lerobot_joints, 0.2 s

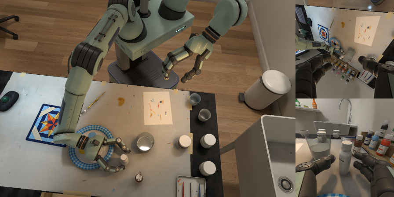R joints 46 58 -28 73 57 106 -90, 600 -630 798, 82 51 -27, 53 -84 4, 53, tips 0 -39 176, 15 37 178, -15 36 178. L joints -33 44 11 80 -2 55 -99, 522 -291 1074, -5 -63 -77, 46 67 -58, 80, tips 0 52 177, 15 -50 178, -15 -51 178. Torso joints 446. Camera 765 -688 1693, -33 34 -88, 64 77 6
{"right_j1.pos": 46.2, "right_j2.pos": 57.8, "right_j3.pos": -28.3, "right_j4.pos": 72.8, "right_j5.pos": 56.9, "right_j6.pos": 105.5, "right_j7.pos": -90.4, "right_grip.pos": 35, "right_thumb_x.pos": 0.0, "right_thumb_y.pos": -38.9, "right_thumb_z.pos": 176.0, "right_index_x.pos": 15.2, "right_index_y.pos": 36.7, "right_index_z.pos": 178.0, "right_middle_x.pos": -15.2, "right_middle_y.pos": 36.4, "right_middle_z.pos": 177.8, "left_j1.pos": -33.2, "left_j2.pos": 43.7, "left_j3.pos": 11.2, "left_j4.pos": 79.9, "left_j5.pos": -2.5, "left_j6.pos": 54.8, "left_j7.pos": -99.1, "left_grip.pos": 53, "left_thumb_x.pos": 0.0, "left_thumb_y.pos": 52.1, "left_thumb_z.pos": 176.5, "left_index_x.pos": 15.2, "left_index_y.pos": -50.2, "left_index_z.pos": 177.8, "left_middle_x.pos": -15.2, "left_middle_y.pos": -51.1, "left_middle_z.pos": 178.4, "t1.pos": 446.2}

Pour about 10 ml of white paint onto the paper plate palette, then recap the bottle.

{"right_j1.pos": 46.2, "right_j2.pos": 57.8, "right_j3.pos": -28.3, "right_j4.pos": 72.8, "right_j5.pos": 56.9, "right_j6.pos": 105.6, "right_j7.pos": -90.4, "right_grip.pos": 47, "right_thumb_x.pos": 0.0, "right_thumb_y.pos": -48.9, "right_thumb_z.pos": 176.0, "right_index_x.pos": 15.2, "right_index_y.pos": 47.7, "right_index_z.pos": 178.0, "right_middle_x.pos": -15.2, "right_middle_y.pos": 47.4, "right_middle_z.pos": 177.8, "left_j1.pos": -33.2, "left_j2.pos": 43.7, "left_j3.pos": 11.2, "left_j4.pos": 79.9, "left_j5.pos": -2.5, "left_j6.pos": 54.8, "left_j7.pos": -99.1, "left_grip.pos": 53, "left_thumb_x.pos": 0.0, "left_thumb_y.pos": 51.8, "left_thumb_z.pos": 176.5, "left_index_x.pos": 15.2, "left_index_y.pos": -49.5, "left_index_z.pos": 178.5, "left_middle_x.pos": -15.2, "left_middle_y.pos": -51.2, "left_middle_z.pos": 178.0, "t1.pos": 446.3}
